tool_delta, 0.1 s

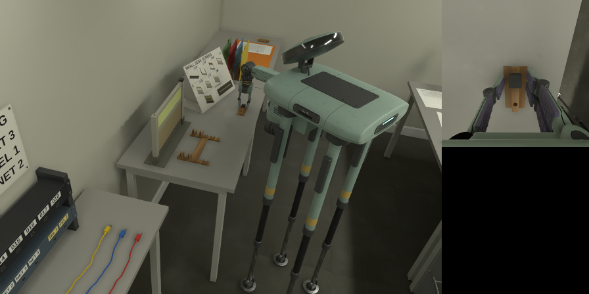R 233 1153 2041, 0 100 0, 97 0 -24, 41. Base. Camera 1188, 5 59 80, 100 -8 0

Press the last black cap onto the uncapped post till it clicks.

R500500500500500500472 B500500500
